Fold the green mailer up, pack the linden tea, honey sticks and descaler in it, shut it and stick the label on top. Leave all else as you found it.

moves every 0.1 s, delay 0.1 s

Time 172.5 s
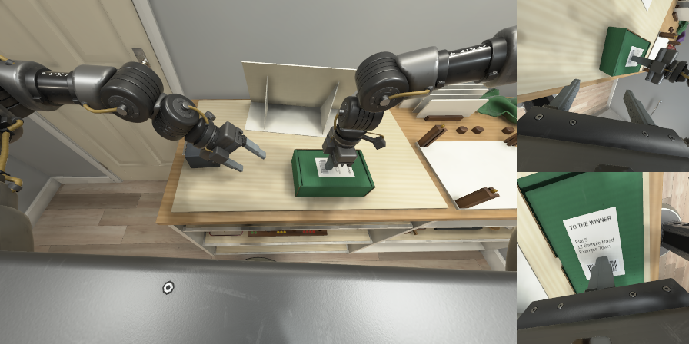C558 R555624335500600500500500400000e606526318 L494603325570571499571430499080e384544322 E502557

R501496500
R498488500e498489496
R487489501e488489501 L500500500
R479497500
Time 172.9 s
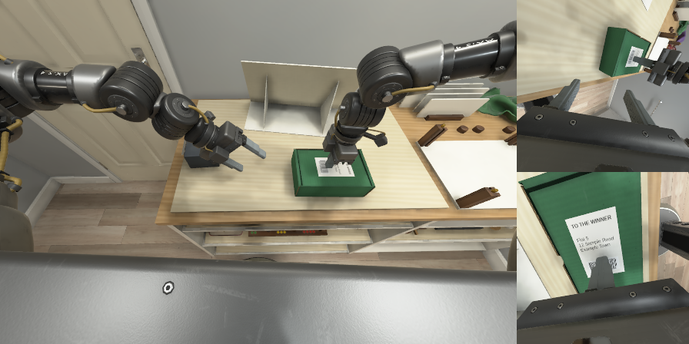C558 R554621335500600500500500400000e605523317 L494602325570571499571430500080e383543321 E502557

R482508499
R491516500
R499513500
R501506500
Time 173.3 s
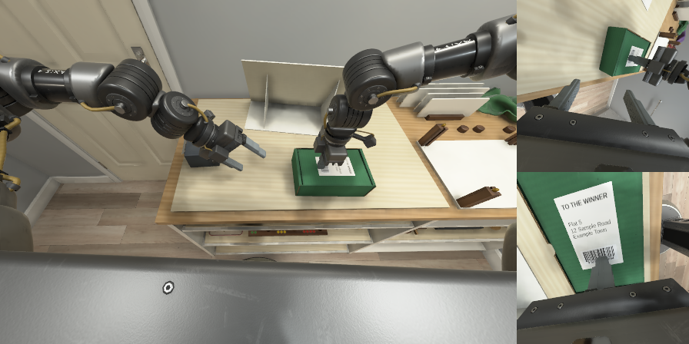C558 R548623335500600500500500400000e600524320 L494602325570571499571430499080e384543322 E502557

hold
hold
hold
R501506500500500500500
hold
